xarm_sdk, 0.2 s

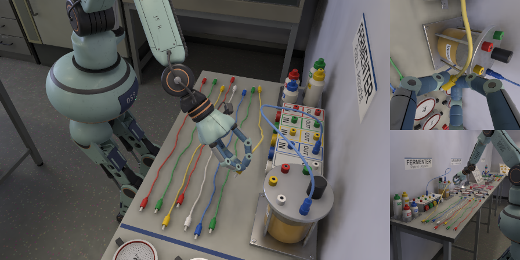R 554 -332 178, 69 -21 -69, 51 -53 67, 6, tips 0 -17 146, 6 6 142, -6 6 143. Base. Camera 602 -827 756, -23 69 -69, 95 31 -1
arm.set_servo_cartesian([554.1, -331.9, 178.2, 135.7, -15.2, 58.3])
arm.set_gripper_position(38)
arm.move_thumb(0.0, -16.9, 145.9)
arm.move_index(6.0, 5.6, 142.1)
arm.move_middle(-5.8, 6.2, 143.3)
base.move(0.0, 0.0, 0.0)

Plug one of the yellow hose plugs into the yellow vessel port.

arm.set_servo_cartesian([558.1, -334.3, 190.8, 134.8, -24.9, 57.1])
arm.set_gripper_position(37)
arm.move_thumb(0.0, 5.4, 133.6)
arm.move_index(-11.2, -6.4, 128.9)
arm.move_middle(12.4, -7.8, 128.0)
base.move(0.2, 0.0, 0.0)
